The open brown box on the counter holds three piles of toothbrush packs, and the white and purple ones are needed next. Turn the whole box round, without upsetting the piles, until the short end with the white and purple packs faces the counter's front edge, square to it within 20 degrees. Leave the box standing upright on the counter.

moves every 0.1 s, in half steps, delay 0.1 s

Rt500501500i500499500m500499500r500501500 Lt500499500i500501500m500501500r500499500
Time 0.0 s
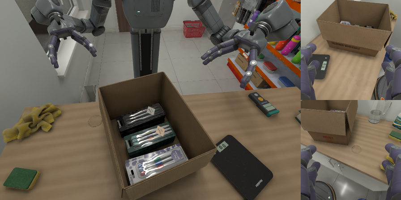C550 R413602399545556431417499445151t522413676i522587676m478587676r478413676e400626529 L571591368435557450441503580151t522588676i522412676m478412676r478588676e614617486

R507498494t500509500i500491500m500491500r500509500 L488498501502500499500t500491500i500509500m500509500r500491500
R517496487502496501500t500512500i500488500m500488500r500512500 L469496500504500499500t500488500i500512500m500512500r500488500
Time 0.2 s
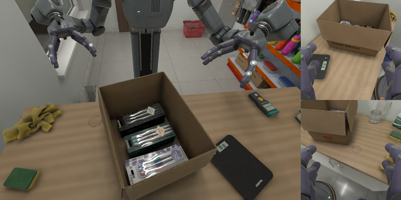C550 R414602398545556431417499445150t522415676i522585676m478585676r478415676e399626529 L570591368435557450441503580151t522585676i522415676m478415676r478585676e614617485

R527496478504494501500t500511500i500489500m500489500r500511500 L448492499508498498500t500489500i500511500m500511500r500489500
R535494470507494502500t500508499i500490499m500490499r500510499 L430490500512498497500t500492500i500511500m500511500r500489500
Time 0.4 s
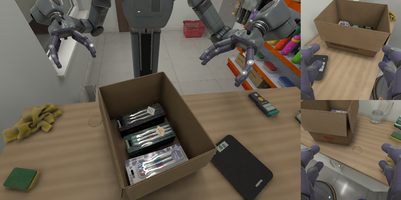C550 R416602397546557432418499443135t522423676i522577676m478577676r478423676e397626528 L566591368435558451440501580136t522578676i522422676m478422676r478578676e614617485

R545490467509494504500t500505500i500489500m500489500r500511500 L415488500511498495500t500495500i500511500m500511500r500489500e494490460
R551488466507492504500t500505500i500489500m500489500r500511500 L409486501511496495500t500495500i500511500m500511500r500489500e487492452
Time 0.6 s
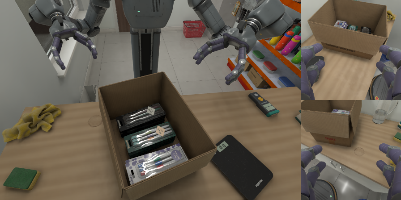C550 R421601393547560435419500441125t522427676i522571676m478571676r478429676e392625523 L558590368437562453440499580126t522573676i522428676m478428676r478572676e615615482

R553488467507492504500t500506500i500488500m500488500r500512500 L405484502512496497500t500494500i500511500m500511500r500489500e486490448
R556486469507494504500t500508500i500489500m500489500r500511500 L406484504512496497500t500493500i500511500m500511500r500489500e483488444
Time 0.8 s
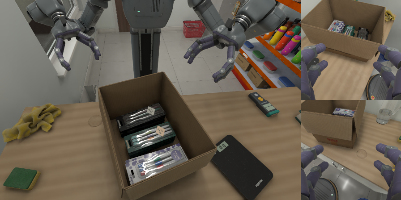C550 R427600389548563438421501439115t522430676i522565676m478565676r478435676e385623516 L547588368439565455438496579116t522570676i522435676m478435676r478565676e613614476

R556484469508494506500t500508500i500489500m500489500r500511500 L404486505512496497500t500492500i500511500m500511500r500489500e476488442
R556484469508494506500t500508500i500488500m500488500r500512500 L405486507512496497500t500492500i500512500m500512500r500488500e471488439
